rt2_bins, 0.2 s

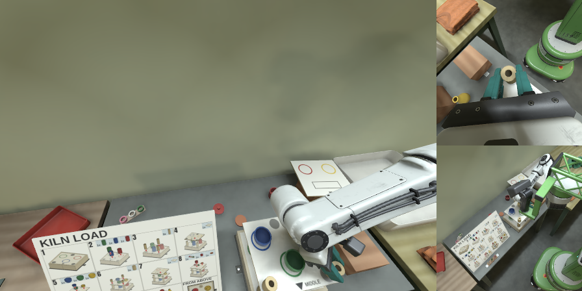R 522 -146 969, -55 -45 -71, -64 77 1, 28. Base. Camera 522 169 1476, 71 -23 -67, -31 -95 0

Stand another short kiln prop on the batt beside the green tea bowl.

0 128 127 123 128 128 128 192 128 128 128
